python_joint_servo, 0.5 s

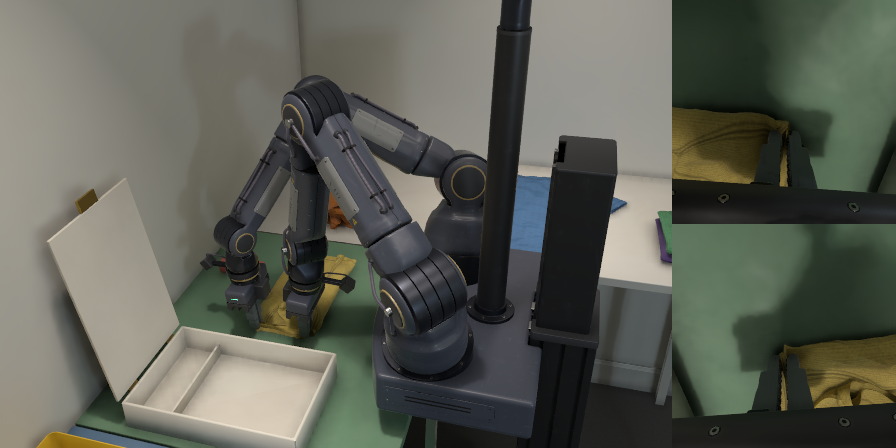R joints -17 67 9 86 -40 49 -123, 462 -1 16, -7 -7 -99, -3 -100 7, 5. L joints -43 59 -16 118 -17 8 51, 349 -3 17, 9 -8 -99, 1 100 -8, 6. Torso joints 558. Base. Camera -115 1131 984, 28 -82 -50, -95 -30 -3
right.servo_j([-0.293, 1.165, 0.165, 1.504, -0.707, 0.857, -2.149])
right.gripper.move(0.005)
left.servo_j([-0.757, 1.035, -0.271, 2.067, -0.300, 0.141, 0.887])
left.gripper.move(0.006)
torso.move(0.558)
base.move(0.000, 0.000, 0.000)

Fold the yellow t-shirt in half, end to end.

right.servo_j([-0.286, 1.165, 0.163, 1.511, -0.711, 0.846, -2.151])
right.gripper.move(0.004)
left.servo_j([-0.761, 1.044, -0.270, 2.062, -0.297, 0.140, 0.890])
left.gripper.move(0.000)
